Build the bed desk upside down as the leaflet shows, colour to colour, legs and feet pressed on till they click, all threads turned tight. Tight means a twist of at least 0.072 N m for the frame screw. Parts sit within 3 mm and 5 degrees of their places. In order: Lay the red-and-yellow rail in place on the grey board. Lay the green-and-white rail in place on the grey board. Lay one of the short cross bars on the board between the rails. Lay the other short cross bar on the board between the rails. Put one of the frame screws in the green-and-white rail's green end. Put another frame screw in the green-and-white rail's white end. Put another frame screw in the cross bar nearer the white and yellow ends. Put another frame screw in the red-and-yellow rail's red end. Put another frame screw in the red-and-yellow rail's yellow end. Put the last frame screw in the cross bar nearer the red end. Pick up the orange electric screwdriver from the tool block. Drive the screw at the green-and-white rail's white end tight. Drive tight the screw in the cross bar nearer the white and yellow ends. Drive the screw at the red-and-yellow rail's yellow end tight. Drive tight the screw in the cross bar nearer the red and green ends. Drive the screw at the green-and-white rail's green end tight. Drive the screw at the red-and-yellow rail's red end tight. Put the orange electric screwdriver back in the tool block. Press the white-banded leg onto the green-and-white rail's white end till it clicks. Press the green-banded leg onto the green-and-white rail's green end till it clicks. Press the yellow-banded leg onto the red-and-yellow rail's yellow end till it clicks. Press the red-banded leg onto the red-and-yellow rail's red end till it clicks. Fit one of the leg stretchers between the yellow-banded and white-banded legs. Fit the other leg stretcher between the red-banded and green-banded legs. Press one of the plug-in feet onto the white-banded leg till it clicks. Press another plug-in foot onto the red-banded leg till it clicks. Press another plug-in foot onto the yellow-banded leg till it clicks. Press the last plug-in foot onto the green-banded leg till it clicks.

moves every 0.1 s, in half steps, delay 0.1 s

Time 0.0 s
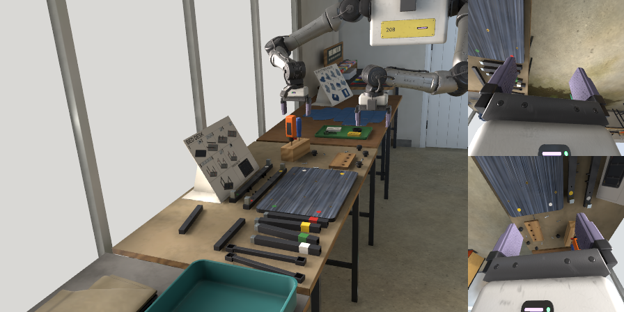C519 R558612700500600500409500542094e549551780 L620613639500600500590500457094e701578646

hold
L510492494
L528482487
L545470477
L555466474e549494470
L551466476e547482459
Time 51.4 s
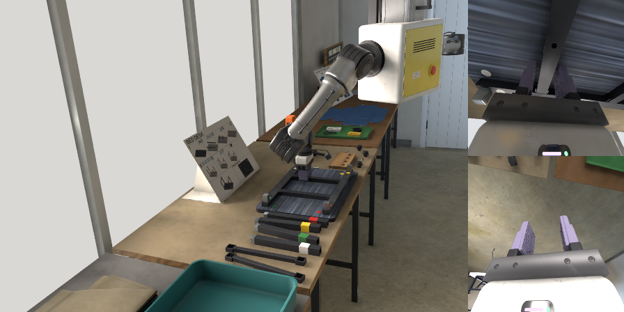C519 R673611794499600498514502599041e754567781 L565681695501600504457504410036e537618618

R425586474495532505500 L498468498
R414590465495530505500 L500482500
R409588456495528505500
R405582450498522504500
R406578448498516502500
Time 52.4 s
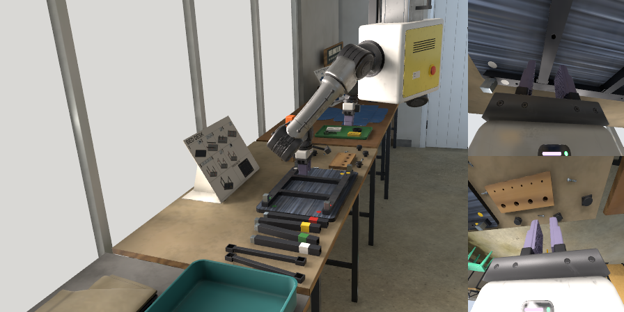C519 R627652769494600495543507590017e710620775 L564677695501600504457504410036e536617617

R405562436502488498500
R403560435504482499500
R404560433504478499500
R404558433502474498500
R407558434502470496500
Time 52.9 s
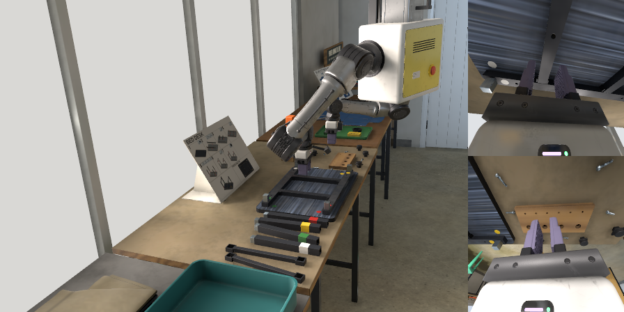C519 R602668752496600497527504596017e684630766 L564677695501600504457504410036e536617617

R415550441504468497500
R426542450504470497500
R444532465502476498500
R463522475502482498500
R478514485502490500500
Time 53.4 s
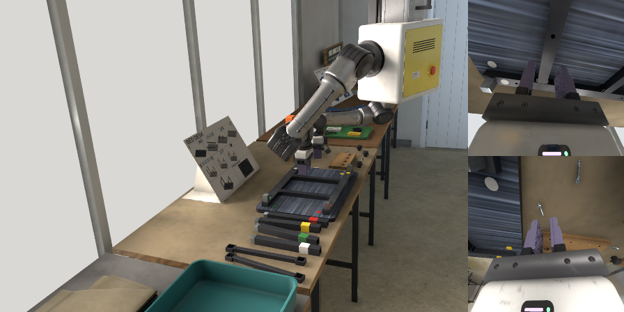C519 R585678740500600500504500600017e664630759 L564677695501600504457504410036e536617617

R485508490500494500500
hold
hold
hold
hold
hold
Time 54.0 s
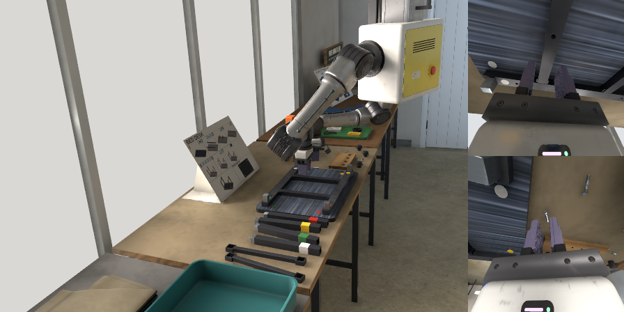C519 R583679739500600500501500600017e662630757 L564677695501600504457504410036e536617617

R510516499500502500500
R520532499500506500500
R526542499
R524538499
R520532501
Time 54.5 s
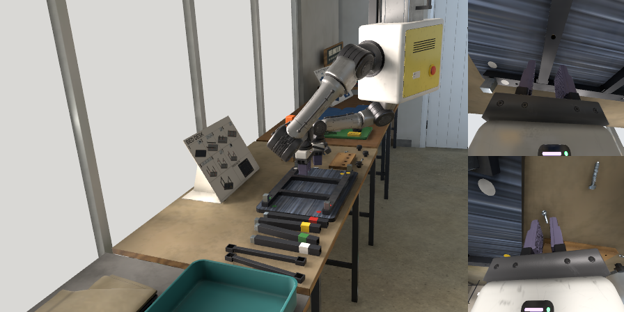C519 R587686739500600500504500600017e666632756 L564677695501600504457504410036e536617617

R516526500
R510516499
hold
hold
R498500500500500500484
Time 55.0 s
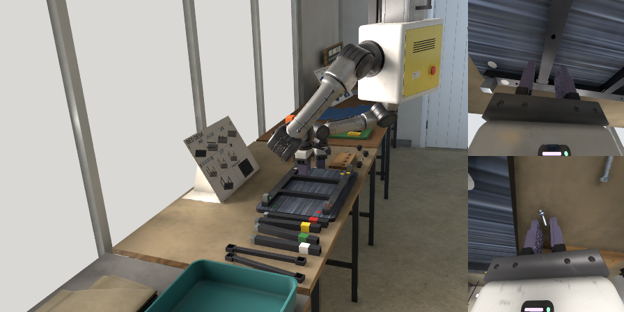C519 R589690738500600500504500600017e669633756 L564677695501600504457504410036e536617617

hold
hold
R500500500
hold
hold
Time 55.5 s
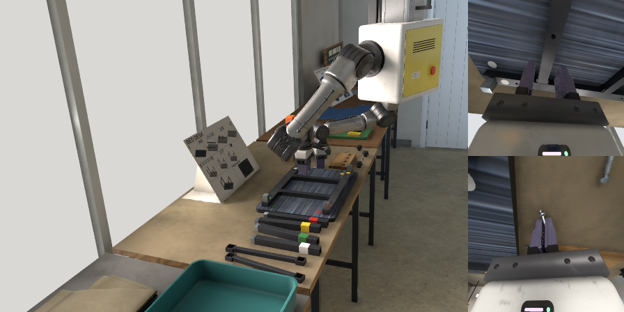C519 R589690738500600500504500600003e669633756 L564677695501600504457504410036e536617617

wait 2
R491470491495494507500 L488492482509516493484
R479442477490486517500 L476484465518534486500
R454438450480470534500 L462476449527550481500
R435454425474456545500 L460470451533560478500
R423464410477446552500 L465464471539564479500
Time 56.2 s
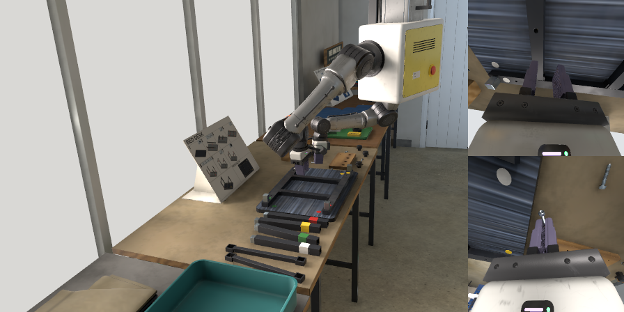C519 R583680732485598488488510599003e669633757 L559673688514598515436521426020e530603603

R413468402484444550500 L470460498545564481500
R413470408490448547500e450494480 L473460525548564486500
R421474420495456542500e450490482 L475462539552564490500
R441480440498468532500 L482468550549556492500
R461488459497478524500 L487474553545546494500
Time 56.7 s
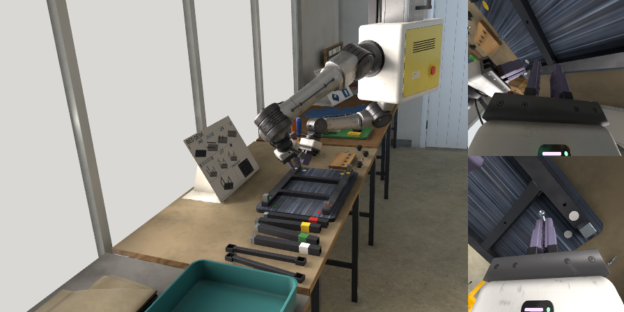C519 R563672709458584465443506582003e659632752 L552663691542583537414549485020e525592600

R475492475498486516500 L494482546537534497500
R486494486499492510500 L496488534526524499500
L498492520516516500500
R498500498 L497494512510508499500
L499498508
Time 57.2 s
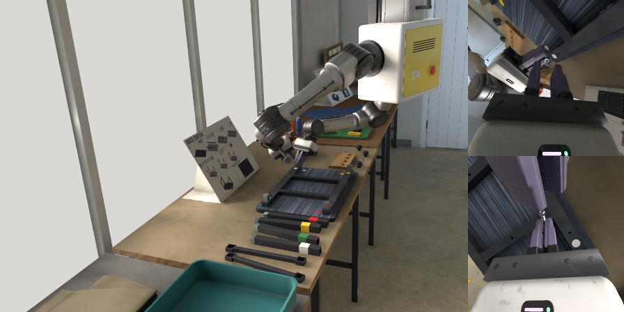C519 R558670704453578460435500576003e656631750 L550659700553571545416551519020e525596603

L500500502502502500500
hold
hold
hold
L511512507
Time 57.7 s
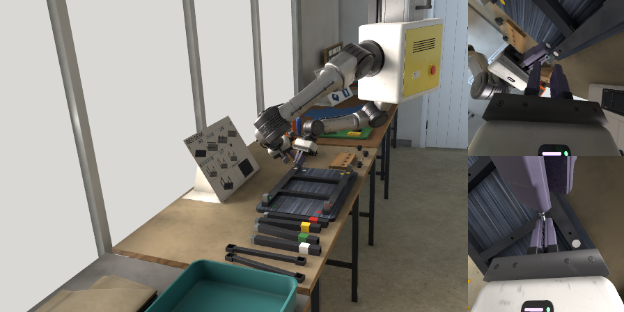C519 R558671704453579460435500576003e656631750 L550659700554571546416551521020e525596603

L518524514498500500500
L522526517
L518520514
L509512507
hold
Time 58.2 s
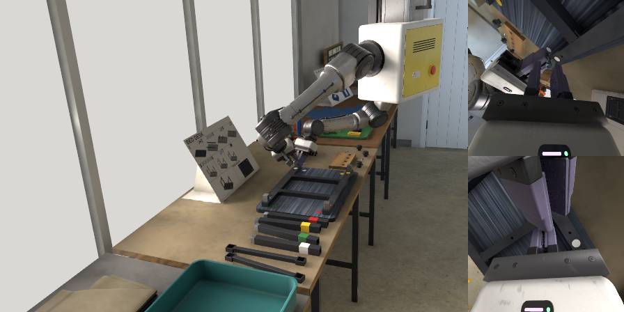C519 R558671704453579460435500576003e656631750 L554664703554571545416551520020e527601607

hold
L500500500500500500480
hold
hold
hold
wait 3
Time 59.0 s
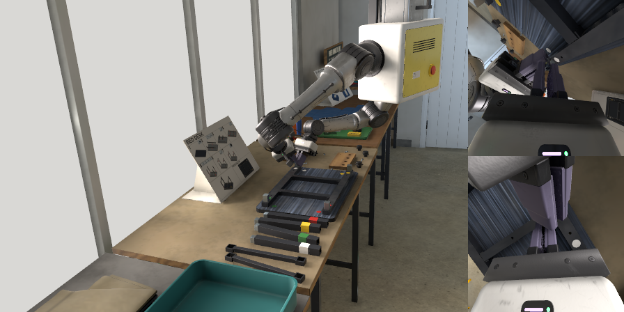C519 R558671704453578460435500576003e656631750 L554664703554571545416551520008e527601607

hold
L500500498
hold
hold
R500500500500500500514
hold
hold
L500500500
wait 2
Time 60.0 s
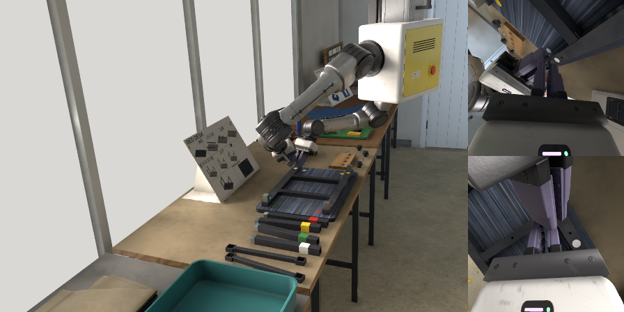C519 R558671704453579460435500576016e656631750 L554665703554571545416551520008e527601607

hold
hold
R522500517 L483492478497502506500
R548504536504496497500 L466486453494506515500
R576514550520486486500 L449496423488512531500
R594520552537476478500 L444510402481518542500
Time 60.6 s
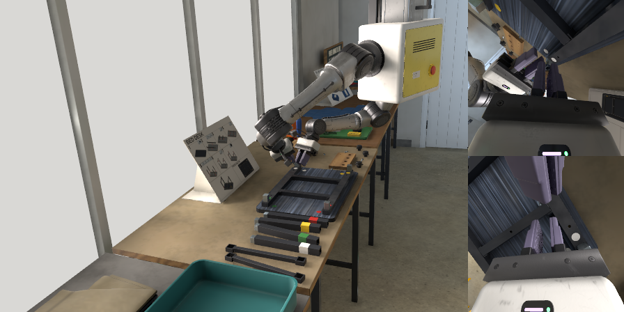C519 R564671709455580461434500575017e663631756 L550663697550576542413545521008e525594601

R608526554546468469500 L437518387476522547500
R614528553549464466500 L436520383474524547500
R603526549543466465500 L436520385472524547500
R586520541536472468500 L438518387472524545500
R561512530525480475500 L444518400473522539500
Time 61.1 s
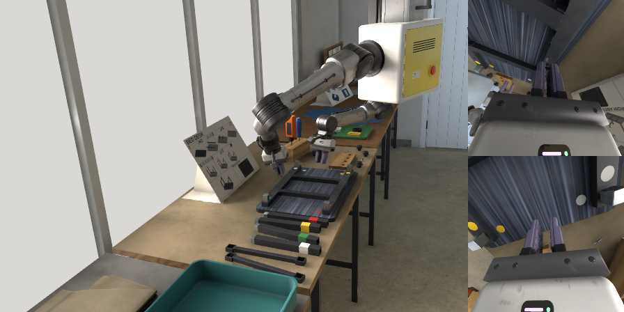C519 R591677722486598487415495552017e668624768 L533667668519597515407513533008e525579590

R542508519519486480500 L456520420478518532500
R527506511512490487500 L472524450485510520500
R517504508507494493500 L485528474493504509500
L495524491498502504500
L498518498
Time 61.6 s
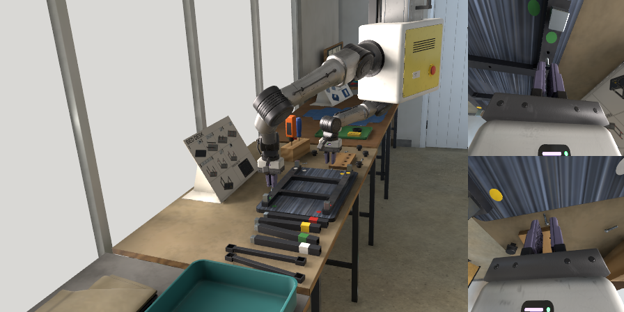C519 R600679726499600499410500543017e668623770 L525673653501600500410500543008e525578588

R500500500500500498500 L500510500
hold
hold
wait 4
L500502500498500500500
L500504502
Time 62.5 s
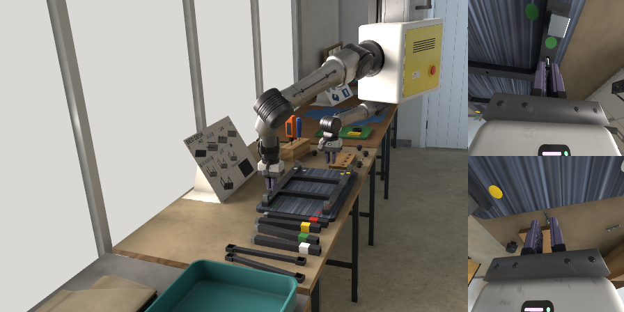C519 R600679726500600500410500543017e668623770 L525675653500600500410500543008e526579589

L502512502
L500516500
hold
L500504500
hold
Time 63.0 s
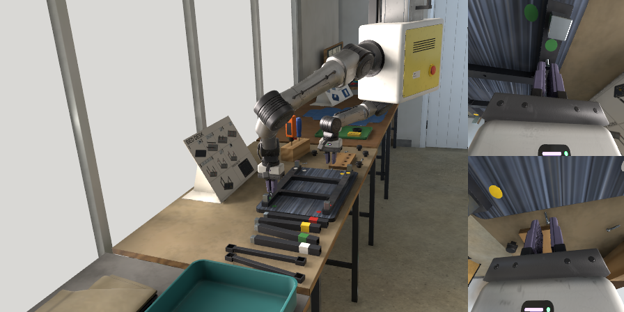C519 R600679726500600500410500543017e668623770 L525678653500600499410500543008e526580589

hold
hold
R502524502500494500500 L500506500
R503546504500488500500 L500514500e497504508
R505552505500490500500 L500518500
R504544502 L500516500
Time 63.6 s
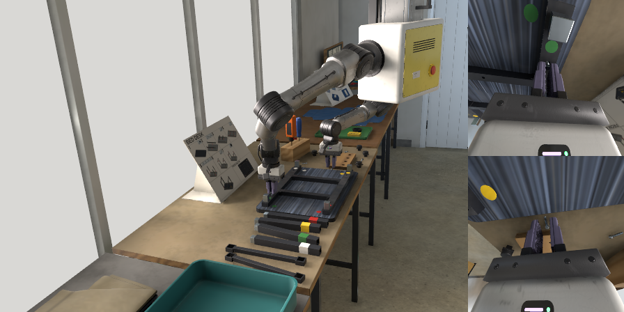C519 R600686727500600500408501538017e668624769 L525680653500600499410500543008e525581591

R500526502 L500510500
R500510500
hold
R500500500500500500484 L500504500500500500512
hold
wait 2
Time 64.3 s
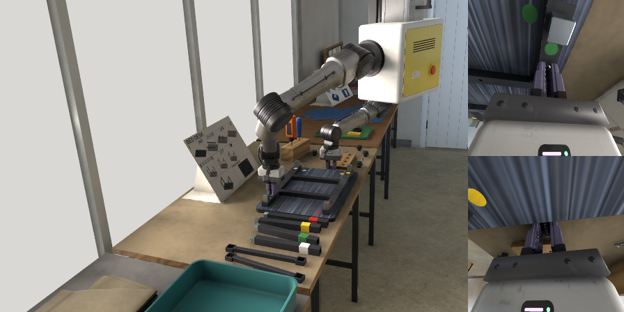C519 R600690727500600500407500538016e668625768 L525681653500600499410500543008e525582591

hold
hold
hold
hold
R500476500
R500454504
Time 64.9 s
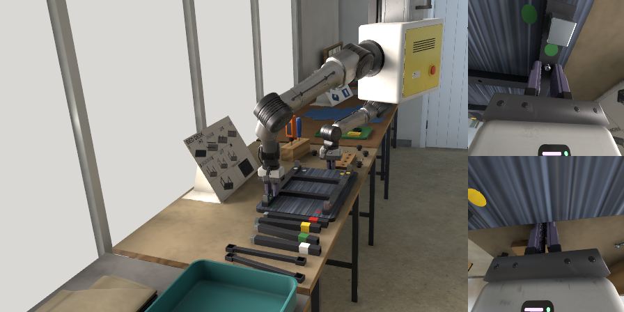C519 R600690727500600500407501538008e668624769 L525681653500600499410500543020e525582591

R492452519 L500500500
R483468536
R475484553
R470496561
R475508551
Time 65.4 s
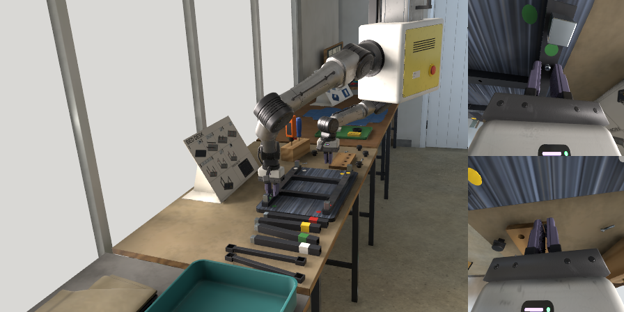C519 R596681735500600499407501538008e667620774 L525681653500600499410500543020e525582591

R484516534
R492526517
R497530506
R500532500
R500532498
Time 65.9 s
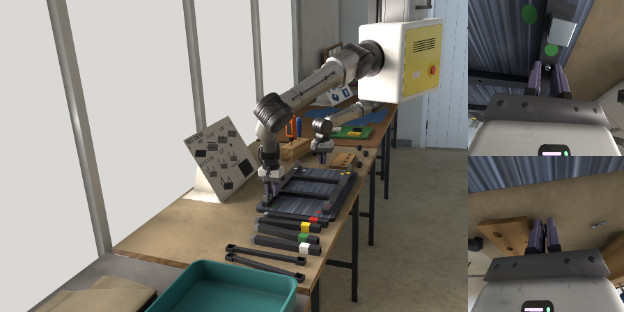C519 R593686742500600500407501538008e666620773 L525681653500600499410500543020e525582591

R500520498
hold
hold
R500500502500500500510
hold
R500500500
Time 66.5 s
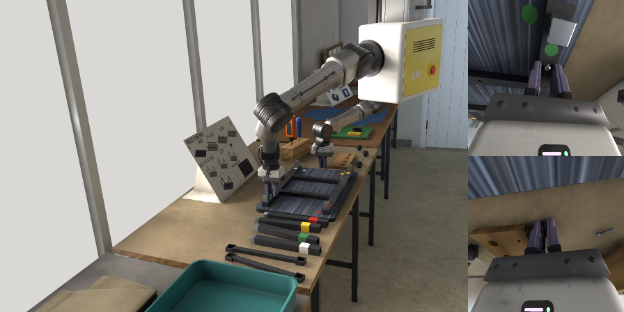C519 R593690741500600500407500538008e666621772 L525681653500600499410500543020e525582591

hold
hold
hold
hold
hold
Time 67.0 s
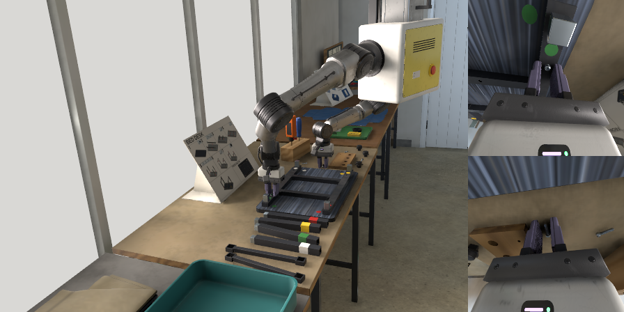C519 R593690741500600500407500538018e666621772 L525681653500600499410500543020e525582591

hold
R497476494 L500486500
R495454489 L500476500
R492452485 L498472500
R494466485 L498478500
